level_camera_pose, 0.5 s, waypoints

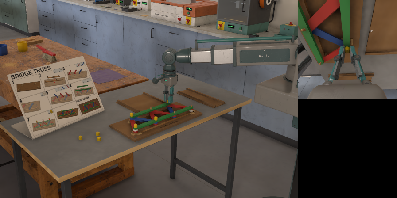R 107 724 1746, 0 100 0, -65 0 76, 15. Base. Camera 790, 0 38 92, 100 -1 0
R527681687500600500435500576015 B500500500

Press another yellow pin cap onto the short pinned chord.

R527681687500600500434500575030
